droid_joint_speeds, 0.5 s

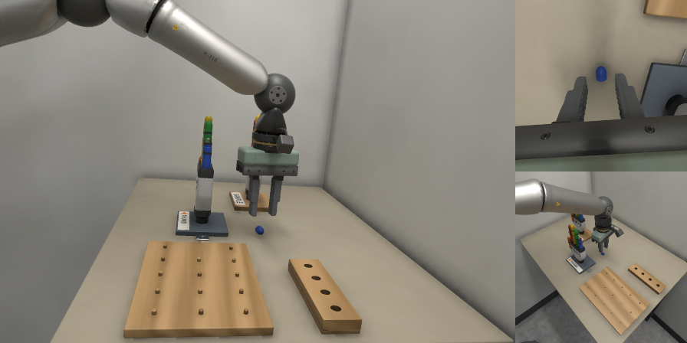R joints -9 59 -12 59 11 63 -104, 720 41 54, 0 0 -100, -98 -21 0, 31. Torso joints 497. Base. Camera 577 -678 281, 17 96 -20, 98 -15 10

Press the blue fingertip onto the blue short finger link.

[0.01, 0.10, 0.02, 0.01, 0.00, -0.11, 0.01, 0.72, 0.000, 0.000, 0.000, 0.000]
